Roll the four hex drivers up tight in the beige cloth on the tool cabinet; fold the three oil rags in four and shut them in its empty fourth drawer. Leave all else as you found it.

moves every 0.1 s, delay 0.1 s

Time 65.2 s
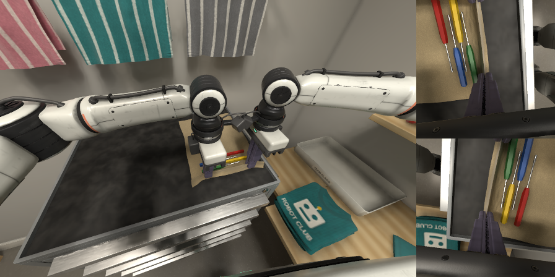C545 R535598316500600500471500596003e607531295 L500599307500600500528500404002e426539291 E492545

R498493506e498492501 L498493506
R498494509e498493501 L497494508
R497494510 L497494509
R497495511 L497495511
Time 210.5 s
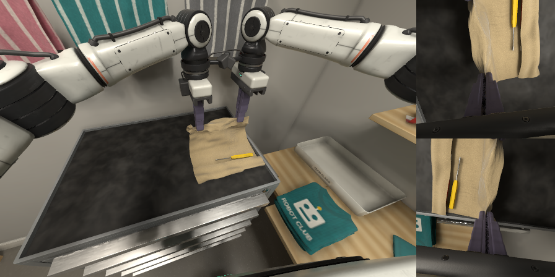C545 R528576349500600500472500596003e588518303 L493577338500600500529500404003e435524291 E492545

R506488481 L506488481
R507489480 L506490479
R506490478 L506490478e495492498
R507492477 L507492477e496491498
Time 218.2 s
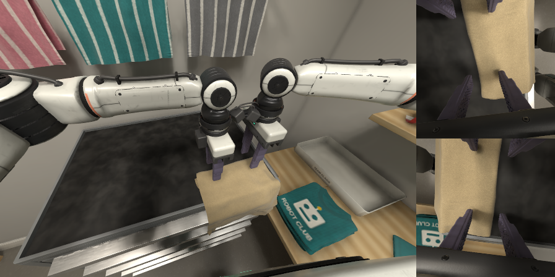C545 R534596320500600500471500596053e605526295 L504597309500600499529499404052e431529292 E492545

hold
R500501499 L501501499
R500502499 L501502498
R501505498 L501504497
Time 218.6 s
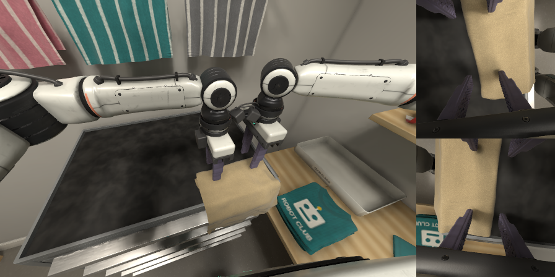C545 R534596320499600500471500596053e605526295 L504597309500600500529500404052e431530292 E492545

R501507498 L501506497
R501508499 L501508498
R500508500500500499500 L500508499
R500509500 L500508500
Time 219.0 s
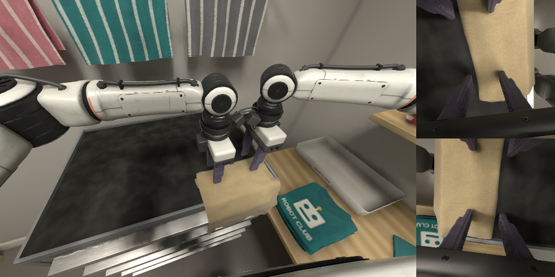C545 R534599319500600500471500596053e606527296 L505600308500600500529499404052e431531292 E492545

R500509501 L499508501
R500506501 L500506501
R500504501 L500504501
hold
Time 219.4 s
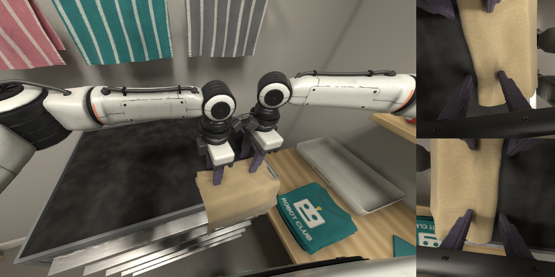C545 R534602319500600500471500596053e605529296 L505603308500600499529499404052e431533292 E492545

R500501500500500500495 L499502501500500500495
hold
hold
R500501499 L500501500
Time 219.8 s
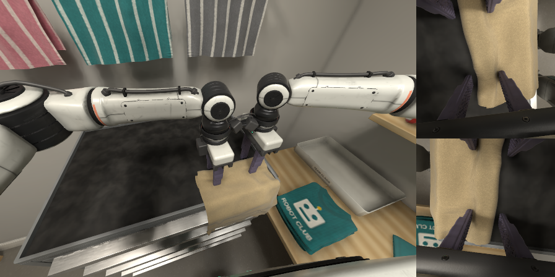C545 R534603319500600500471500596053e605529296 L505603309501600499529499404052e431533292 E492545

L500501500500500501495
R500501499500500500495
L500501500500500500495
R501500499500500500495
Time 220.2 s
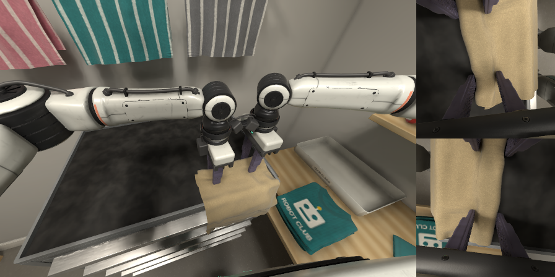C545 R534603319500600500471500596043e605529296 L505603308500600499529499404043e431533292 E492545

R501500499 L499501500501499500495
R500500499500500501495 L500500499
R500500499 L500500499500500501495
R500500499500500500495
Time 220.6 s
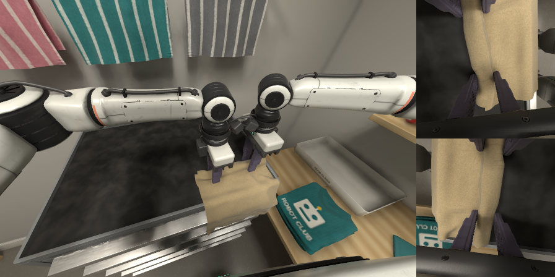C545 R535603319500600500471500596033e606529295 L505603308500600500529500404028e431533292 E492545

L500500500500500500497
R500500500500500500497
R500500500500500500495 L500500500500500500495
R500500500500500500495
